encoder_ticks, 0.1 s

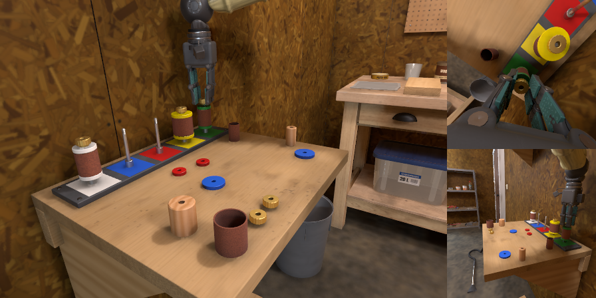R joints 126 49 35 70 -59 -75 -81, 849 -585 999, 1 0 -100, 100 -6 1, 26. Torso joints 602. Base. Camera 631 208 1165, 19 -91 -37, -98 -19 -4
3481,2603,2442,2845,1380,1198,1128,26,602,0,0,2048

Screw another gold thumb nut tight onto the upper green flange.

3496,2586,2400,2843,1413,1215,1395,17,603,0,0,2048
